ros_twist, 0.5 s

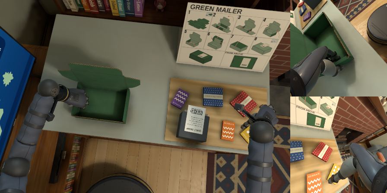R 621 -546 289, 0 -2 -100, 74 -67 1, 96, tips 15 -12 123, 21 104 125, 4 106 126, -12 107 121, -28 104 102. L 604 208 191, 1 29 -96, -2 96 29, 5, tips 16 -39 123, 22 -59 125, 4 -60 125, -12 -60 121, -27 -57 109. Base. Camera 431 -127 1214, 24 3 -97, 11 -99 0

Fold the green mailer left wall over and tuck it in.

right_twist: {linear: {x: 0.000, y: 0.000, z: 0.000}, angular: {x: 0.00, y: 0.00, z: 0.00}}
right_gripper: {position: 0.096}
right_thumb: {thumb_x: 0.000, thumb_y: 0.000, thumb_z: 0.000}
right_index: {index_x: 0.000, index_y: 0.000, index_z: 0.000}
right_middle: {middle_x: 0.000, middle_y: 0.000, middle_z: 0.000}
right_ring: {ring_x: 0.000, ring_y: 0.000, ring_z: 0.000}
right_little: {little_x: 0.000, little_y: 0.000, little_z: 0.000}
left_twist: {linear: {x: 0.000, y: 0.000, z: 0.000}, angular: {x: 0.00, y: 0.00, z: 0.00}}
left_gripper: {position: 0.000}
left_thumb: {thumb_x: 0.000, thumb_y: 0.000, thumb_z: 0.000}
left_index: {index_x: 0.000, index_y: 0.000, index_z: 0.000}
left_middle: {middle_x: 0.000, middle_y: 0.000, middle_z: 0.000}
left_ring: {ring_x: 0.000, ring_y: 0.000, ring_z: 0.000}
left_little: {little_x: 0.000, little_y: 0.000, little_z: 0.000}
cmd_vel: {linear: {x: 0.092, y: 0.000}, angular: {z: 0.002}}
